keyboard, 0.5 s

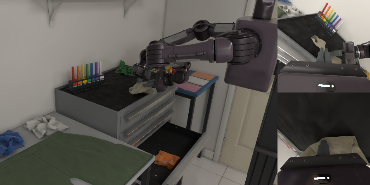R 30 567 1403, -20 84 -51, 74 47 48, 0. L 71 494 1290, -81 41 42, 17 -51 84, 3. Base. Camera 1545, 3 39 92, 100 -7 0

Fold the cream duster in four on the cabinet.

L> d15 r13 w29 k17 e7 j7 x2
